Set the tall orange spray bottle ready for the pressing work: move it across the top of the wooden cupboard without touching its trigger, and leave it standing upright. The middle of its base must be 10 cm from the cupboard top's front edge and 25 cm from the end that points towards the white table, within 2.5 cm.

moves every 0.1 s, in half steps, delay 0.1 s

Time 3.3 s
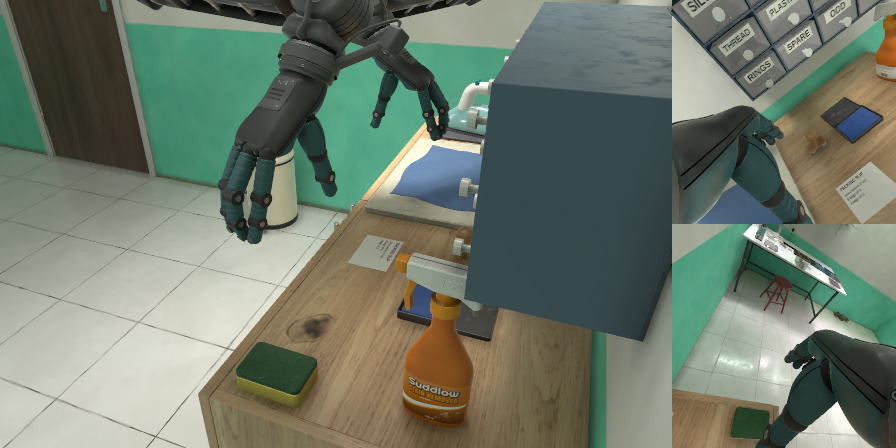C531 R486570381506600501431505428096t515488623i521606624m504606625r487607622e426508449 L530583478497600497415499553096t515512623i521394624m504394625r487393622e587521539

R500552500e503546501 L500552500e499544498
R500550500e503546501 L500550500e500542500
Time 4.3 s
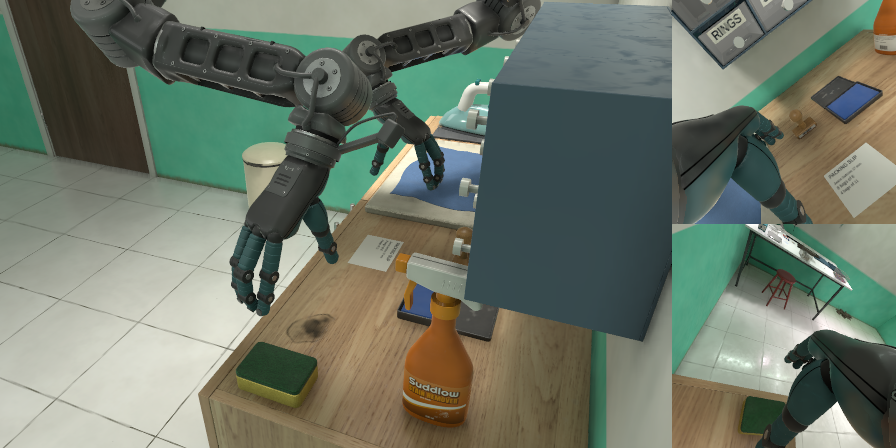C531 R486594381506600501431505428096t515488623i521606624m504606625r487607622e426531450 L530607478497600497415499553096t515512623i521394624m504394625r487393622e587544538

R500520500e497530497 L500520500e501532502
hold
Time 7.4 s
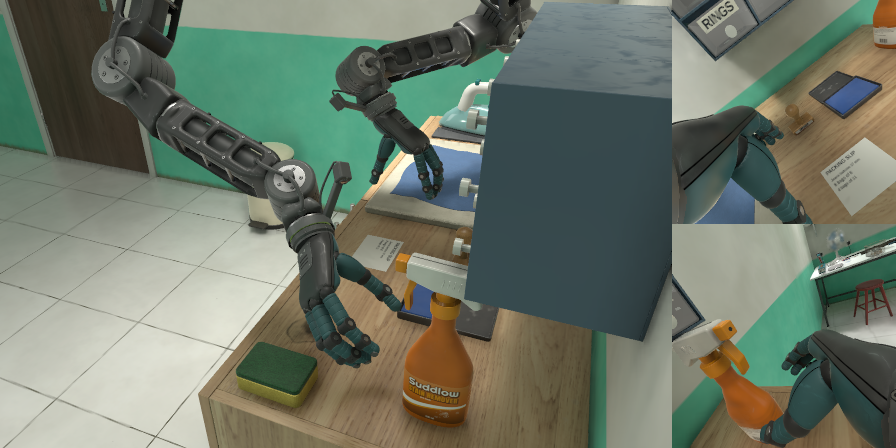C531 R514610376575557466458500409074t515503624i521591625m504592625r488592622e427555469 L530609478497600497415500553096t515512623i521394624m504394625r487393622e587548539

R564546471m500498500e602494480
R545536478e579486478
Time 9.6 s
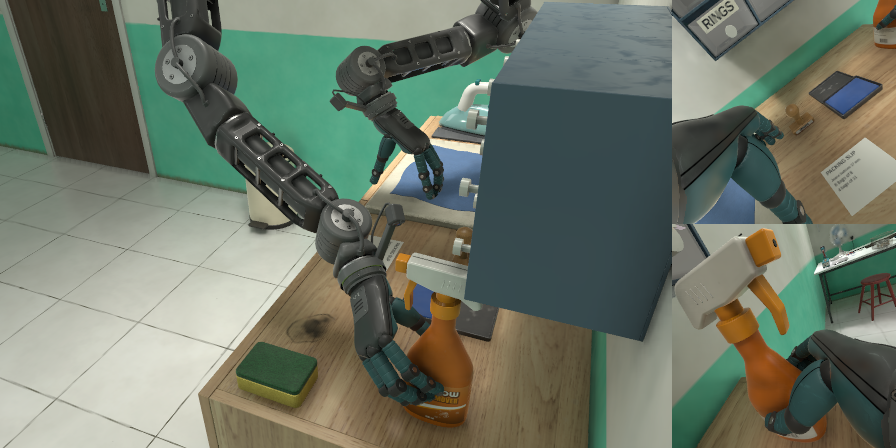C531 R527620370574557465457500410045t515515624i521574626m504576625r487575622e445553466 L530609478497600497415499553096t515512623i521394624m504394625r487393622e587548539

R491496504t503536490i499480495m500488497
R479490508
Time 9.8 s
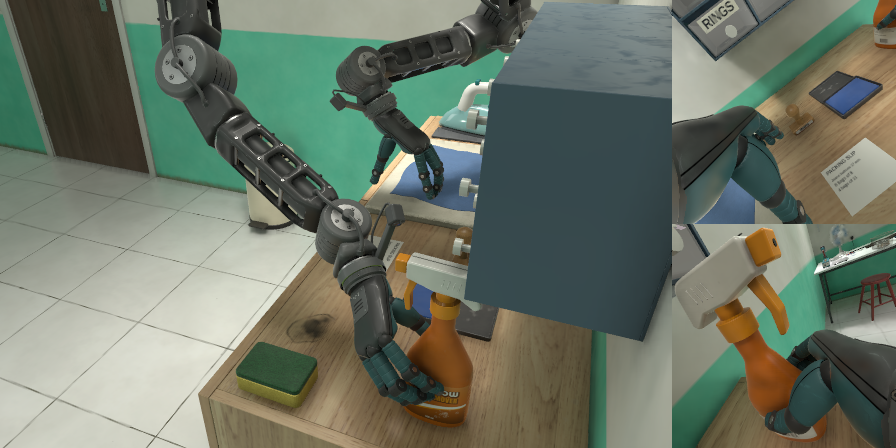C531 R527620371574557465457500410045t516515625i521574625m504575625r487574622e444553466 L530609478497600497415499553096t515512623i521394624m504394625r487393622e587548539

R465486516r501494499
R457480521
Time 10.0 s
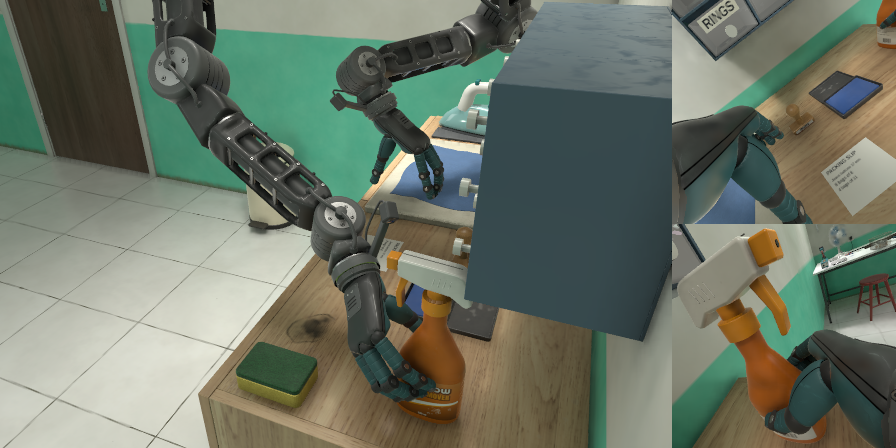C531 R523618372574557465457500410044t516515625i521574625m503575625r487574622e439554467 L530609478497600497415499553096t515512623i521394624m504394625r487393622e587548539

R452470531e417504513
R456460536e416498511
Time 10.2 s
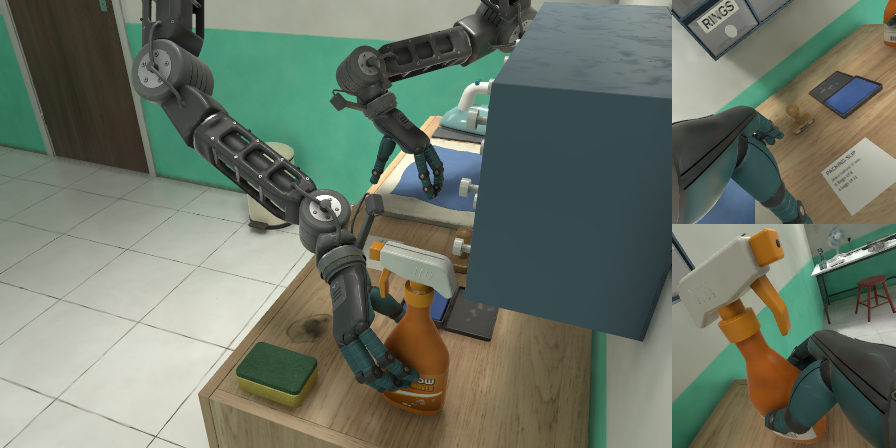C531 R518616375574557465457500410044t516515625i521574625m503575625r487574622e430555468 L530609478497600497415499553096t515512623i521394624m504394625r487393622e587548539

R468462529e437496509
R484472519e462496506
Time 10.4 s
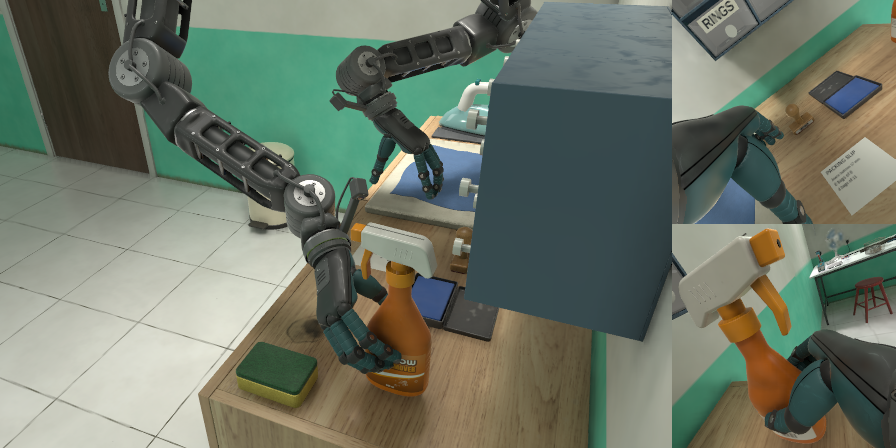C531 R514612379574557465457500410044t516515625i521574625m503575625r487574622e423554470 L530609478497600497415499553096t515512623i521394624m504394625r487393622e587548539

R495482508
hold
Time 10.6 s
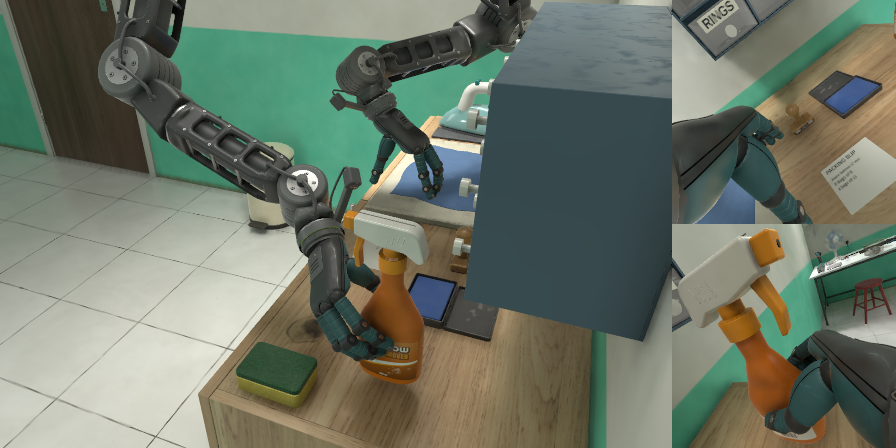C531 R514610380574557465457500410044t516515625i521574625m503575625r487574622e421554470 L530609478497600497415499553096t515512623i521394624m504394625r487393622e587548539

hold
hold
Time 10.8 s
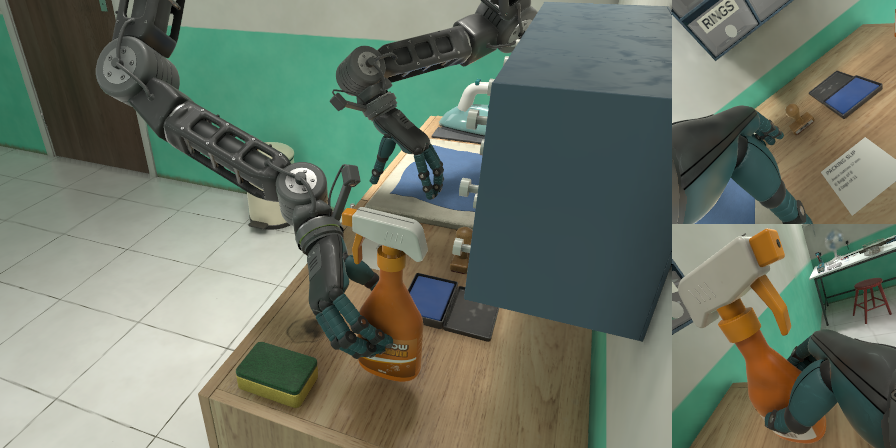C531 R513610380574557465457500410044t516515625i521574625m503575625r487574622e420554470 L530609478497600497415499553096t515512623i521394624m504394625r487393622e587548539

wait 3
R501498497
hold
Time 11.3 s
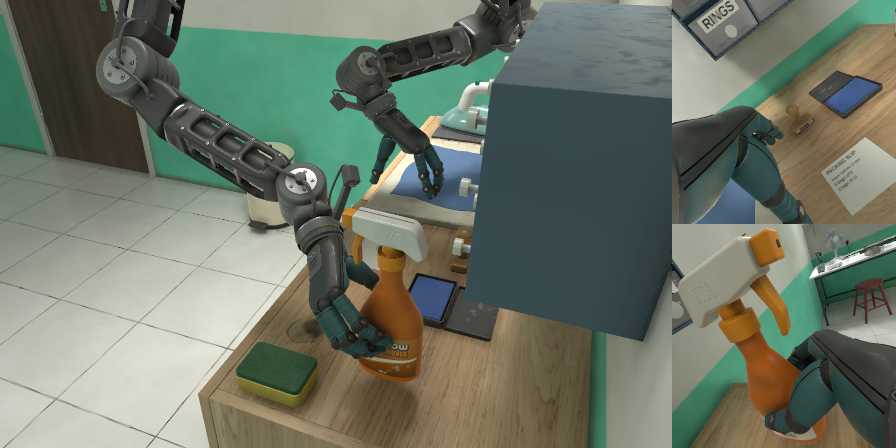C531 R514610380574557465457500410044t516515625i521574625m503575625r487574622e421554470 L530609478497600497415499553096t515512623i521394624m504394625r487393622e587548539

hold
hold
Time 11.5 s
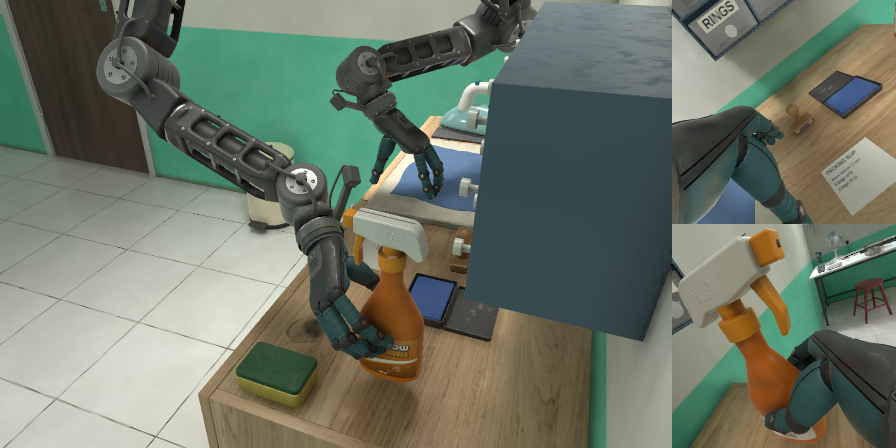C531 R514610380574557465457500410044t516515625i521574625m503575625r487574622e421554470 L530609478497600497415499553096t515512623i521394624m504394625r487393622e587548539

R495498515t501536489
R491498533
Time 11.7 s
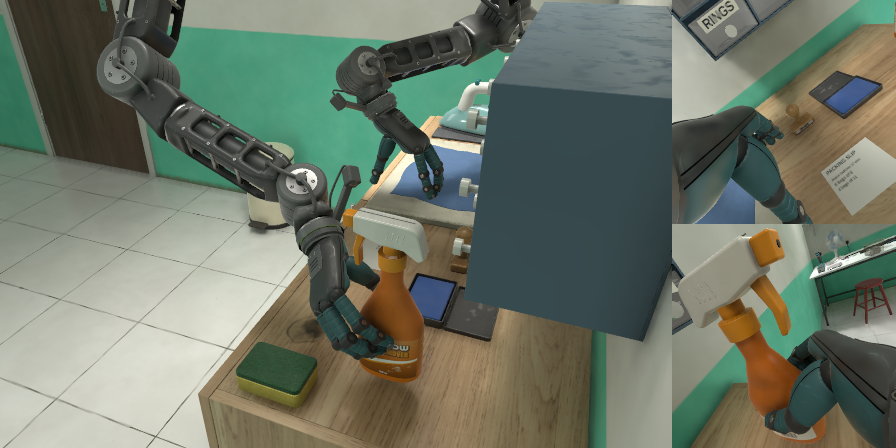C531 R514610380574557465457500410044t516515625i521574625m503575625r487574622e420554471 L530609478497600497415499553096t515512623i521394624m504394625r487393622e587548539

R486500559
R482498576e456512541
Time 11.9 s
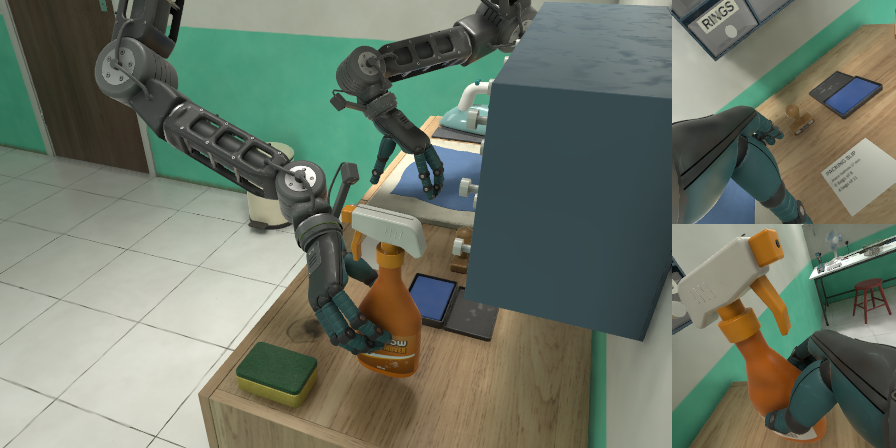C531 R513610385574557465457500410044t515515624i521574625m503575625r487574622e417556474 L530609478497600497415499553096t515512623i521394624m504394625r487393622e587548539

R480498587e452510547
R478498592e452508553
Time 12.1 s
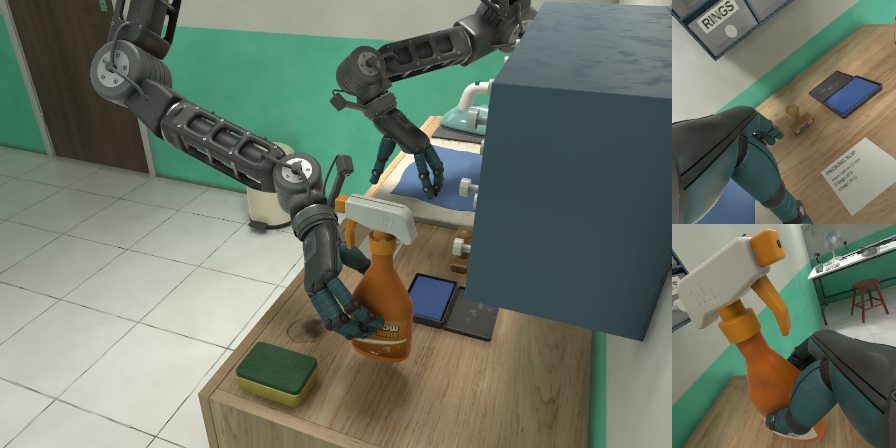C531 R511610393574557465457500410044t515515624i521574625m503575625r487575622e412557479 L530609478497600497415499553096t515512623i521394624m504394625r487393622e587548539

R478500599e454508558
R479502596e458506559
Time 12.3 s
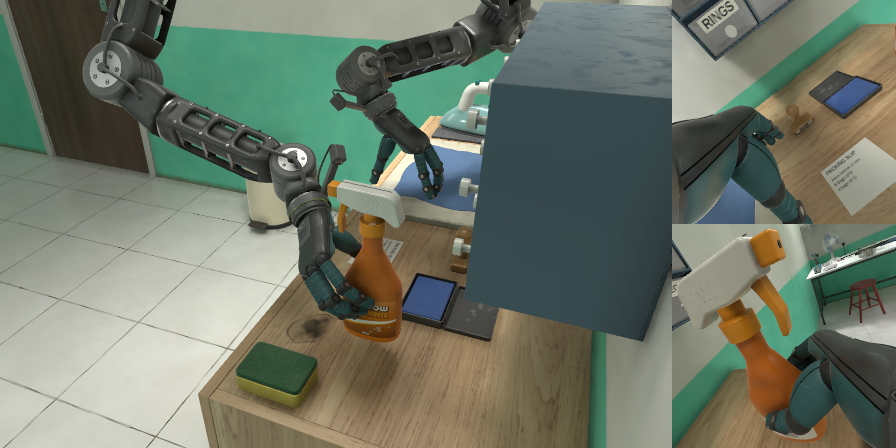C531 R508610403574557465457500410044t515515624i521574625m503575625r487575622e407558485 L530609478497600497415499553096t515512623i521394624m504394625r487393622e587548539

R480512591e466506556
R482522582e475506552
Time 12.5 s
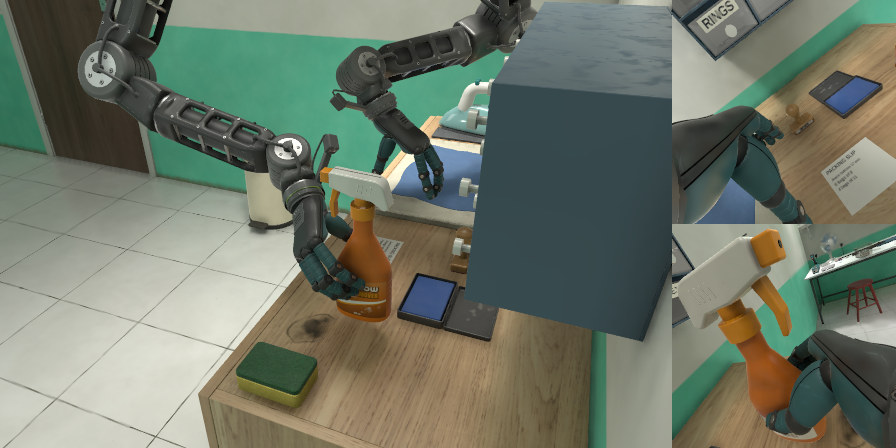C531 R506610414574557465457500410044t514515624i521574625m503575625r487575622e403558491 L530609478497600497415499553096t515512623i521394624m504394625r487393622e587548539

R489534554e491508538
R495540526e506508521
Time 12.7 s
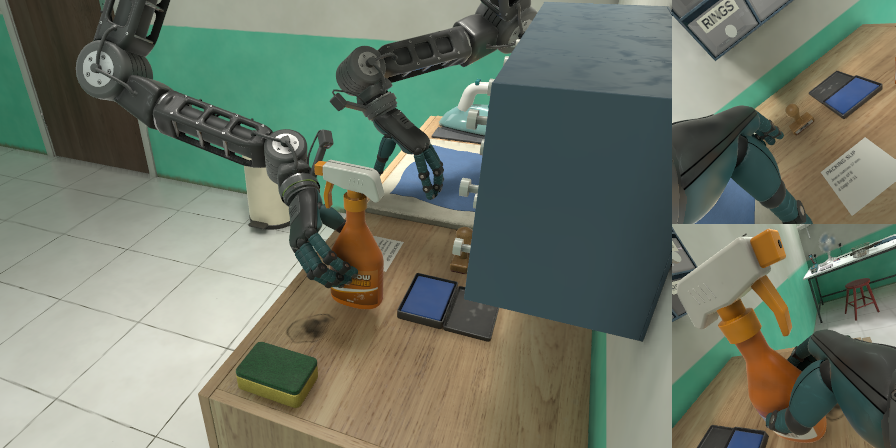C531 R504613422574557465457500410044t514515624i521574625m503575625r487575622e401559496 L530609478497600497415499553096t515512623i521394624m504394625r487393622e587548539

R500534506t504536490e512506508
R499522503e508504503
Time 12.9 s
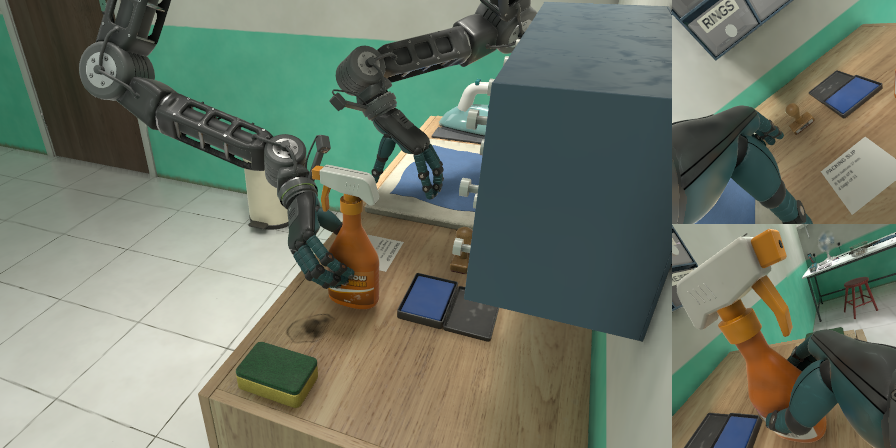C531 R504618424574557465457500410044t514515624i521574625m503575625r487575622e403560497 L530609478497600497415499553096t515512623i521394624m504394625r487393622e587548539

R498510501
hold
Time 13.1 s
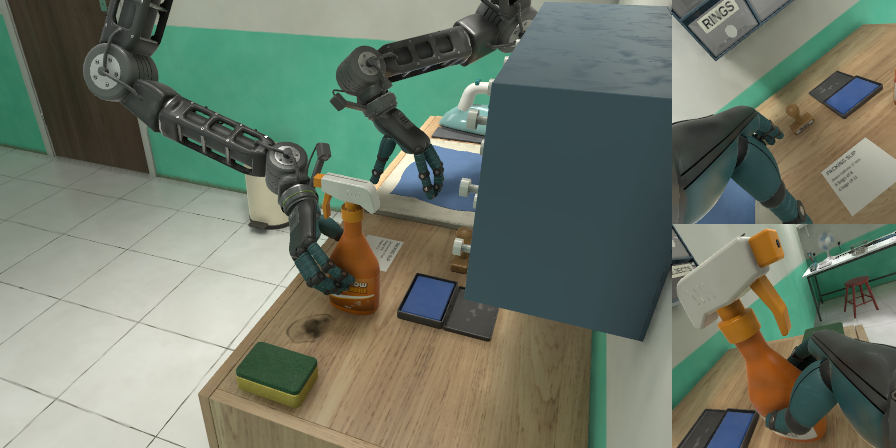C531 R504619424574557465457500410044t516515624i521574625m504575625r488574622e403560497 L530609478497600497415499553096t515512623i521394624m504394625r487393622e587548539

hold
R498506501t500519497i500490498m500494499r500497500
Rt499500500i499500500m500500501r500500501
Rt500498500i500502500m500502500r500502500
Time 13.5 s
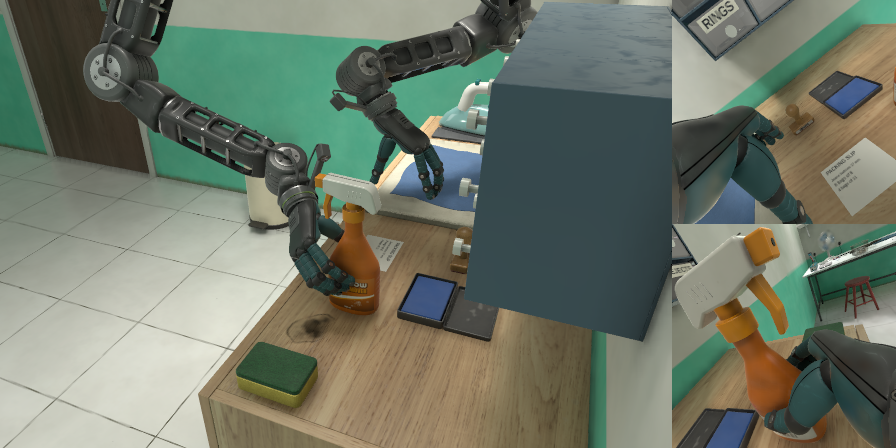C531 R504619423574557465457500410046t516514625i521574625m504575626r488574622e403560497 L530609478497600497415499553096t515512623i521394624m504394625r487393622e587548539

Rt500497500i500504500m500504500r500505500
Rt499492499i500510500m500511499r500507500
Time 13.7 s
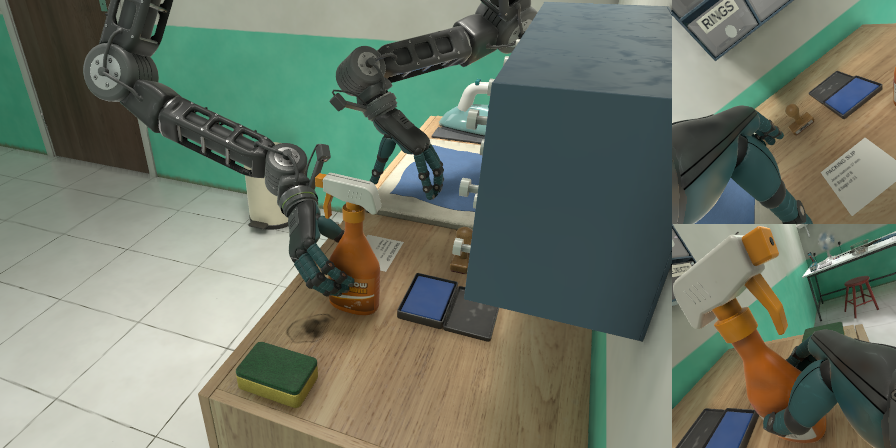C531 R504620424574557465457500410050t516512625i521576625m504577626r488576622e403560497 L530609478497600497415499553096t515512623i521394624m504394625r487393622e587548539

Rt499483499i500518500m500518500r500516500
Rt499488500i500514500m500514500r500515499
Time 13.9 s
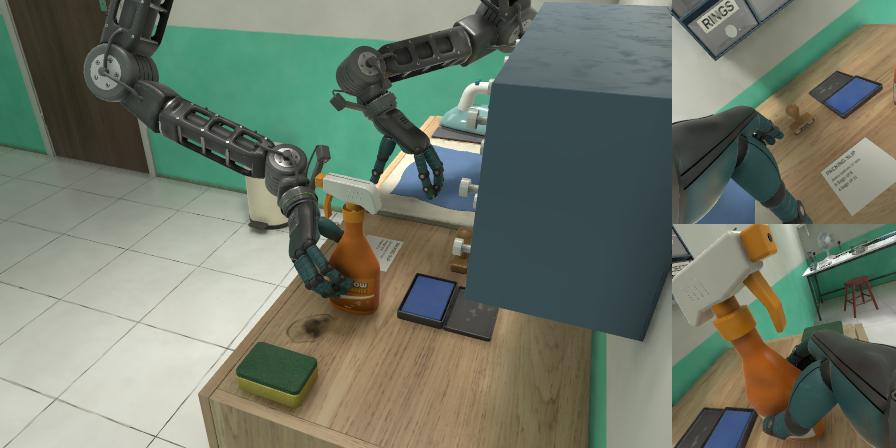C531 R504620424574557465457500410066t515505624i521585626m504586625r488583622e403560497 L530609478497600497415499553096t515512623i521394624m504394625r487393622e587548539

Rt500495500
hold
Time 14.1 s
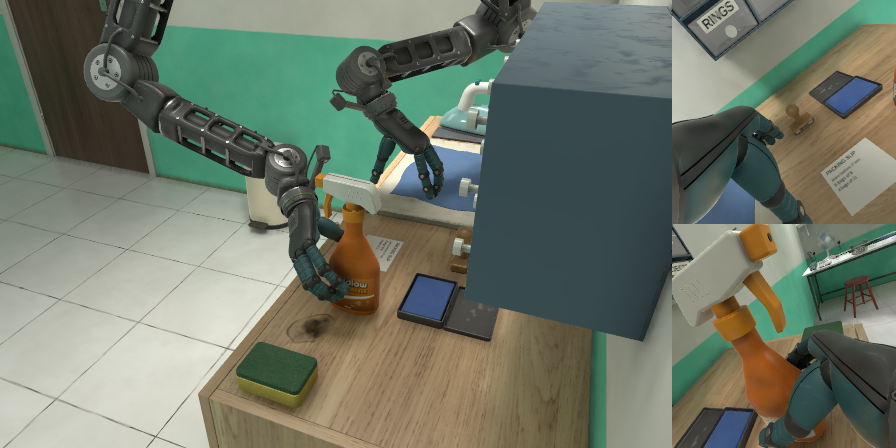C531 R504620424574557465457500410080t515498624i521593626m504593626r488593621e403560497 L530609478497600497415499553096t515512623i521394624m504394625r487393622e587548539

Rt500502500r500501500
R494494502
R484486508
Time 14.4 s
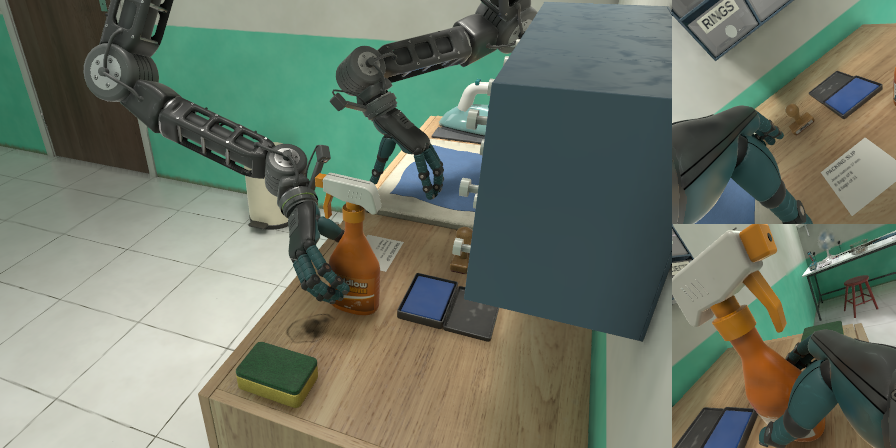C531 R504620424574557465457500410079t515500624i521593626m504594625r488594621e403560497 L530609478497600497415499553096t515512623i521394624m504394625r487393622e587548539

R467476515
R453466522
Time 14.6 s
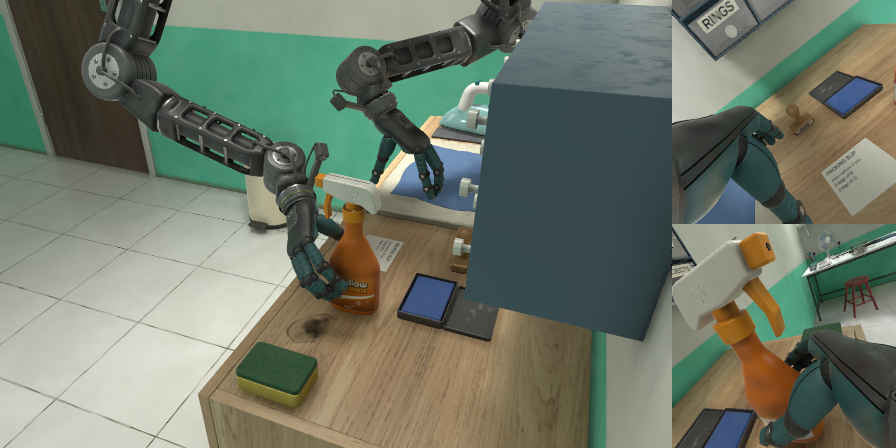C531 R501618425574557465457500410078t515500624i521593626m504594625r488594621e399558499 L530609478497600497415499553096t515512623i521394624m504394625r487393622e587548539

R442458527e438464522
R435450532e430456523
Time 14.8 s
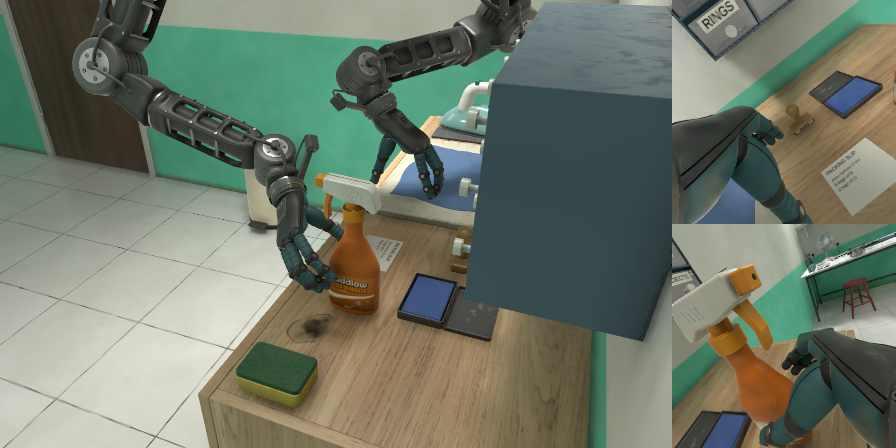C531 R496614427574557465457500410078t515500624i521593626m504594625r488594621e393555502 L530609478497600497415499553096t515512623i521394624m504394625r487393622e587548539

R434450530e433454526
R442456529e442456529
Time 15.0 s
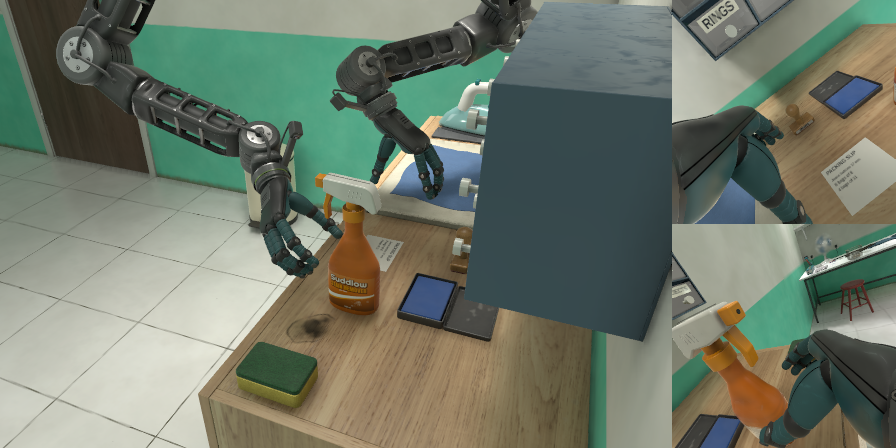C531 R489608431574557465457500410078t515500624i521593626m504594625r488594621e385550504 L530609478497600497415499553096t515512623i521394624m504394625r487393622e587548539

R455464522e456462524
R469476514
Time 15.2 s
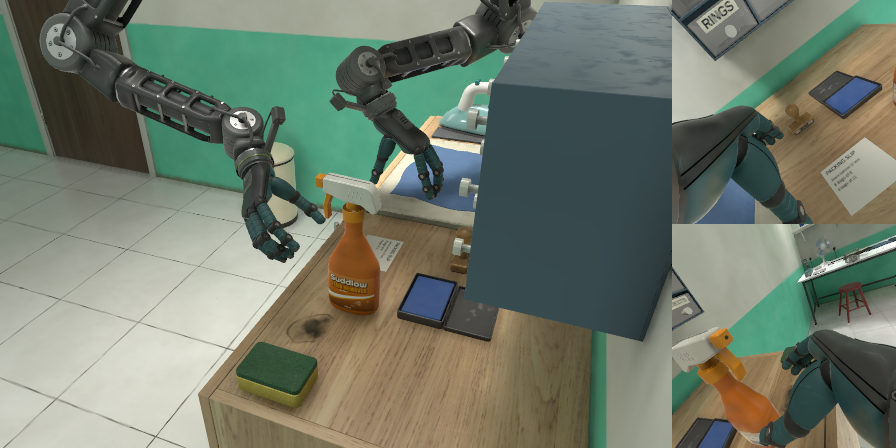C531 R483604433574557465457500410078t515500624i521593626m504594625r488594621e380546507 L530609478497600497415499553096t515512623i521394624m504394625r487393622e587548539

R481486507
hold
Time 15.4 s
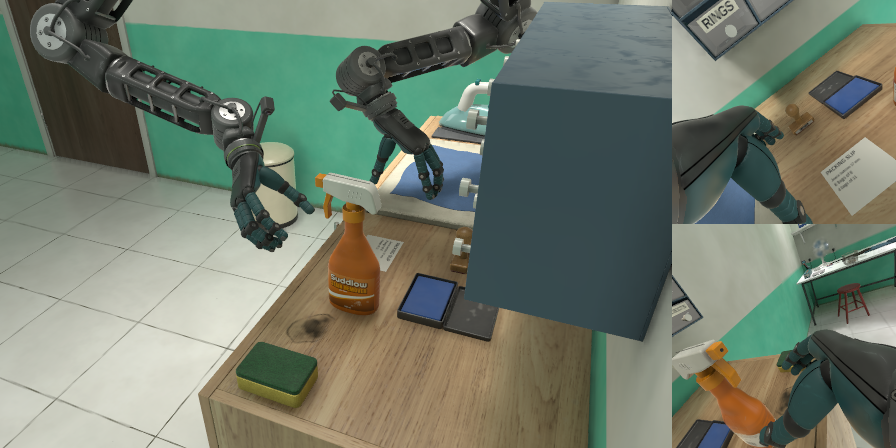C531 R480602435574557465457500410078t515500624i521593626m504594625r488594621e378544508 L530609478497600497415499553096t515512623i521394624m504394625r487393622e587548539

hold
R500500500
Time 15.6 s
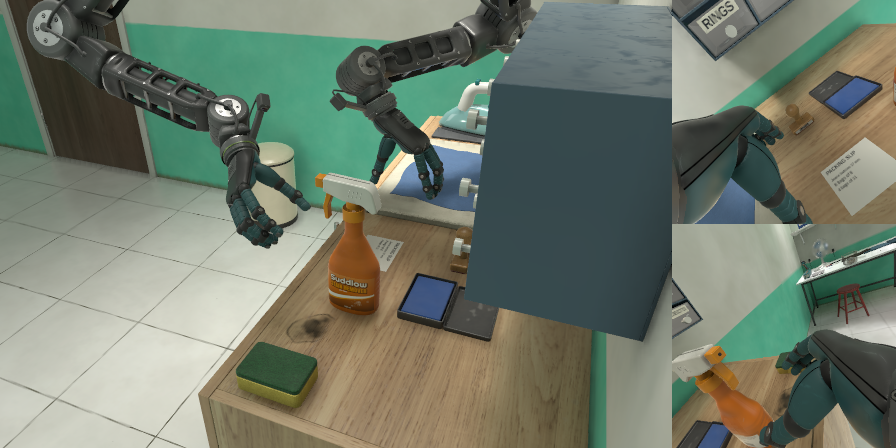C531 R480601435574557465457500410078t515500624i521593626m504594625r488594621e378544508 L530609478497600497415499553096t515512623i521394624m504394625r487393622e587548539

hold
hold
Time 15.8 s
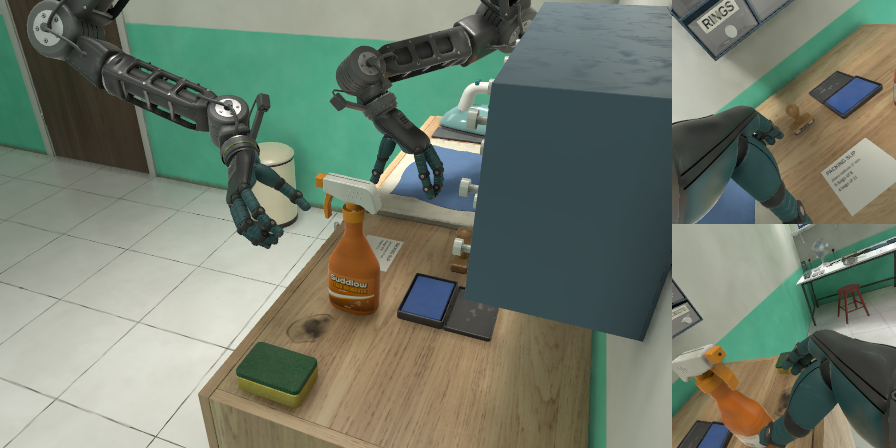C531 R480601435574557465457500410078t515500624i521593626m504594625r488594621e378543508 L530609478497600497415499553096t515512623i521394624m504394625r487393622e587548539

hold
hold
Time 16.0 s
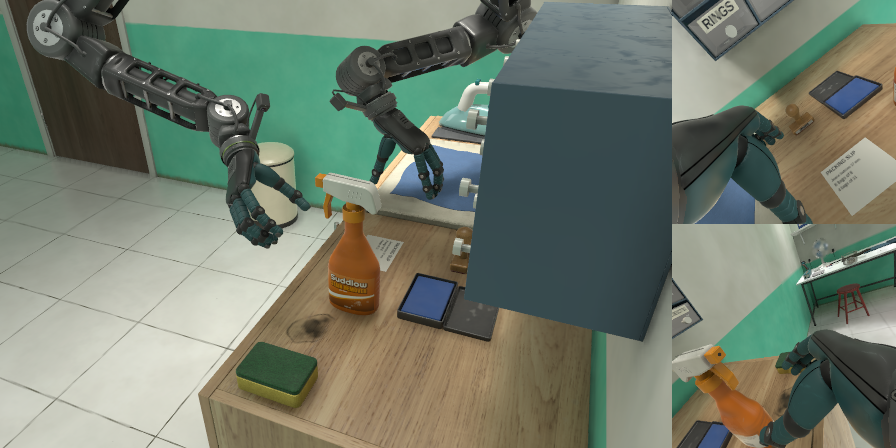C531 R480601435574557465457500410078t515500624i521593626m504594625r488594621e378543508 L530609478497600497415499553096t515512623i521394624m504394625r487393622e587548539

hold
hold
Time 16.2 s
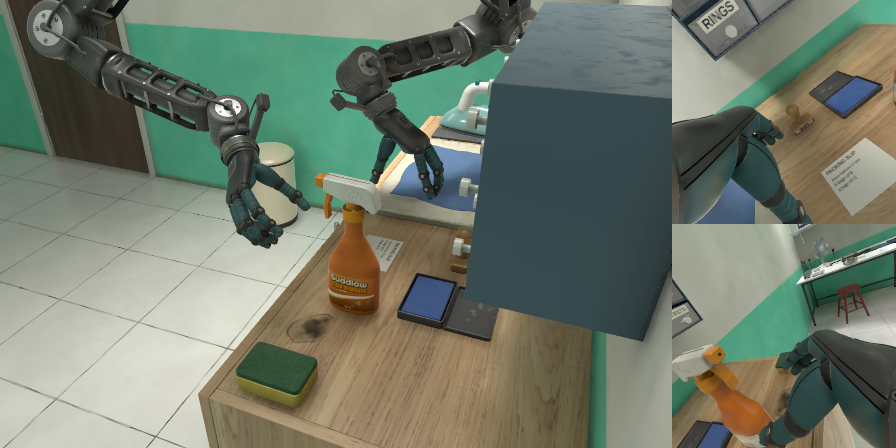C531 R480601435574557465457500410078t515500624i521593626m504594625r488594621e378543508 L530609478497600497415499553096t515512623i521394624m504394625r487393622e587548539

hold
hold
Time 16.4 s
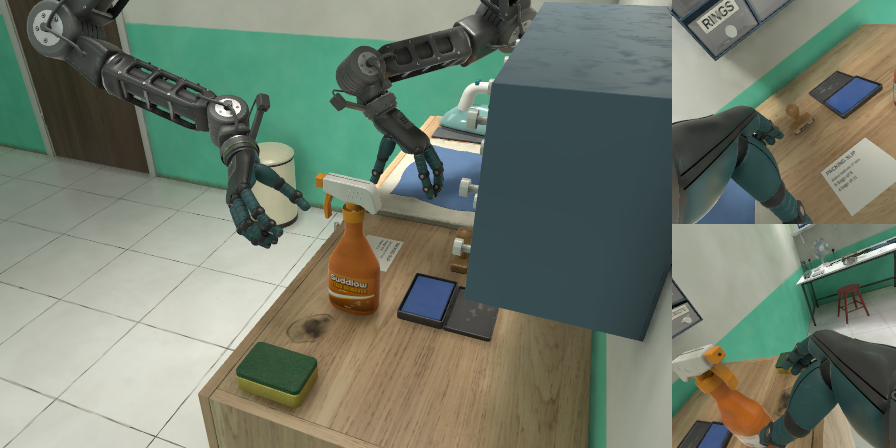C531 R480601435574557465457500410078t515500624i521593626m504594625r488594621e378543508 L530609478497600497415499553096t515512623i521394624m504394625r487393622e587548539

hold
hold
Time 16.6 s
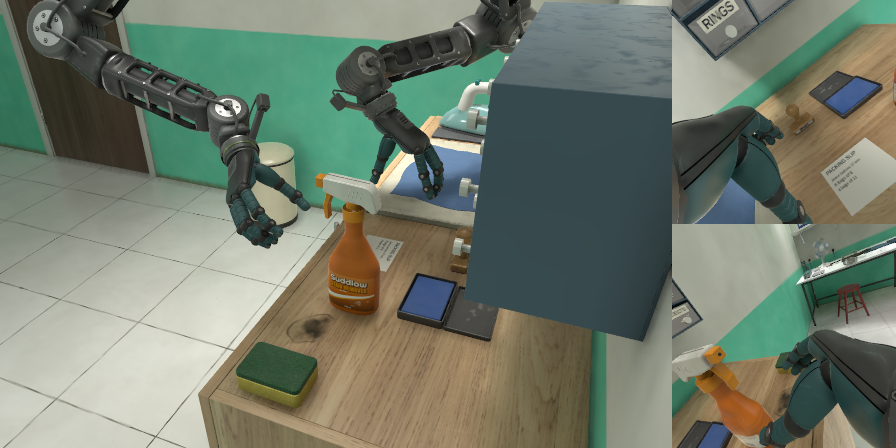C531 R480601435574557465457500410078t515500624i521593626m504594625r488594621e378543508 L530609478497600497415499553096t515512623i521394624m504394625r487393622e587548539

done
